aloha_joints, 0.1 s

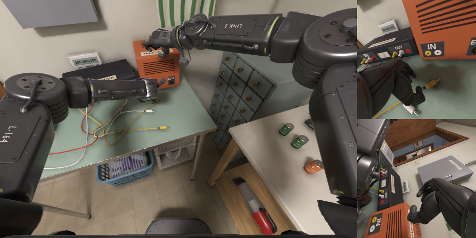R joints 112 13 -117 68 -10 17 96, 662 90 280, 52 35 -78, 6 89 44, 13, tips 14 21 90, 14 58 91, 5 37 62, -8 34 55, -18 33 50. L joints 91 24 -115 78 50 -66 134, 667 143 40, 30 -23 -93, -60 -80 0, 13, tips 14 -22 90, 14 -58 92, 6 -36 62, -8 -33 56, -18 -33 50. Torso joints 740. Base. Head 0 50. Camera 129 0 528, 64 0 -77, 0 -100 0
[1.593, 0.411, -2.014, 1.368, 0.873, -1.145, 2.330, 0.16, 0.014, -0.022, 0.090, 0.014, -0.058, 0.092, 0.006, -0.036, 0.062, -0.008, -0.033, 0.056, -0.018, -0.033, 0.050, 1.947, 0.233, -2.039, 1.187, -0.180, 0.294, 1.679, 0.17, 0.014, 0.021, 0.090, 0.014, 0.058, 0.091, 0.005, 0.037, 0.062, -0.008, 0.034, 0.055, -0.018, 0.033, 0.050, 0.740, 0.000, 0.000, 0.000, -0.001, 0.873]

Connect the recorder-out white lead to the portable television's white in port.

[1.521, 0.317, -2.005, 1.197, 0.872, -1.102, 2.309, 0.16, 0.014, -0.022, 0.090, 0.014, -0.058, 0.092, 0.006, -0.036, 0.062, -0.008, -0.033, 0.056, -0.018, -0.033, 0.049, 1.948, 0.232, -2.039, 1.187, -0.180, 0.293, 1.679, 0.17, 0.015, 0.021, 0.090, 0.014, 0.058, 0.091, 0.005, 0.037, 0.062, -0.008, 0.033, 0.055, -0.017, 0.033, 0.049, 0.740, 0.000, 0.000, 0.000, 0.000, 0.872]
